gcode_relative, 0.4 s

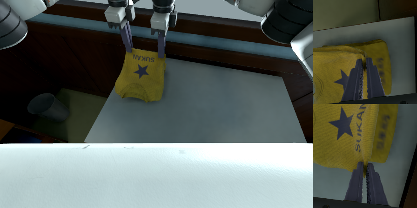R 580 -24 926, 4 -1 -100, 97 -25 5, 8. L 618 120 926, 4 -1 -100, 97 -25 4, 8. Base. Head 0 60. Camera 137 0 1255, 50 0 -87, 0 -100 0

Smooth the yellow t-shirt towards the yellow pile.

T1 G91 G1 X18.5 Y-5.1 Z-24.6 A-0.4 B-2.3 C0.3 S7.6
T2 G91 G1 X19.0 Y-5.3 Z-24.4 A-0.9 B-2.4 C0.2 S7.9
